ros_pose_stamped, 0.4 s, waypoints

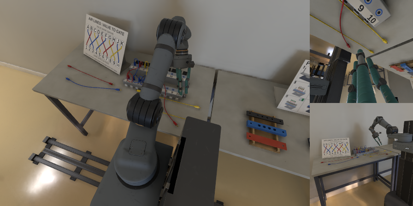R -7 -462 138, -25 50 -83, -18 -86 -47, 30. Base. Camera -37 101 798, 19 -54 -82, -95 -32 0
pose: {position: {x: -0.0073, y: -0.4619, z: 0.1382}, orientation: {x: -0.954, y: 0.058, z: 0.146, w: 0.256}}
gripper: {position: 0.0299}
base: {forward: 0.0000, left: 0.0000, turn_left: 0.000}

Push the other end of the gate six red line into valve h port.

pose: {position: {x: 0.0210, y: -0.4125, z: 0.1164}, orientation: {x: -0.907, y: -0.135, z: 0.197, w: 0.346}}
base: {forward: 0.0003, left: 0.0000, turn_left: 0.000}
